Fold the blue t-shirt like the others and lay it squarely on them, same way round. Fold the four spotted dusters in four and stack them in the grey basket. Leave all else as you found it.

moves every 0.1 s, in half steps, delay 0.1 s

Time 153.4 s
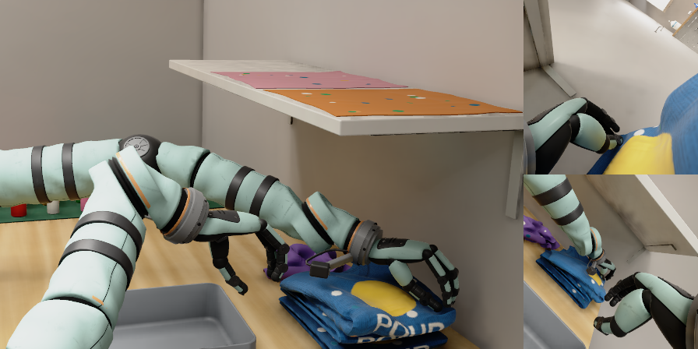C513 R502579461536592513587462532028t513519604i518560605m504560605e451576380 L564593480557577472431563534005t513469605i517452605m503452606e455559524

L491474491498500496500
L491474496498500496500
L489482497
hold
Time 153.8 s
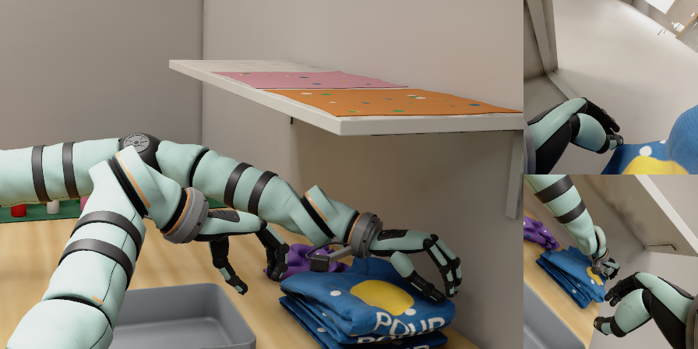C513 R502579461536592513587462532028t513519604i518560605m504560605e451576380 L564589479559576471432565533005t513469605i517452605m503452606e454558525

hold
hold
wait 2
L489486501
L488476502499498498500
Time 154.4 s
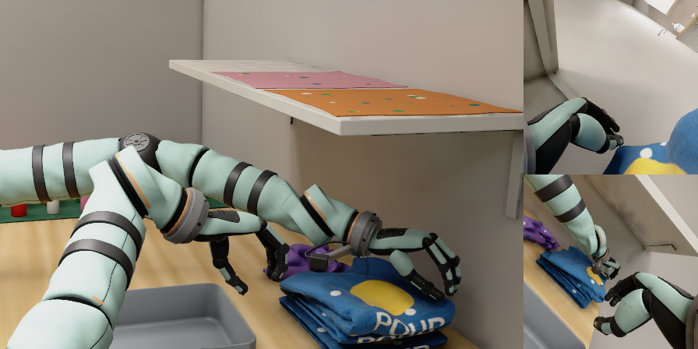C513 R502579461536592513587462532028t513519604i518560605m504560605e451576380 L563587479559575471432566533005t513469605i517452605m503452606e454557525

L484476504
L481478507
L480478510
L479482511
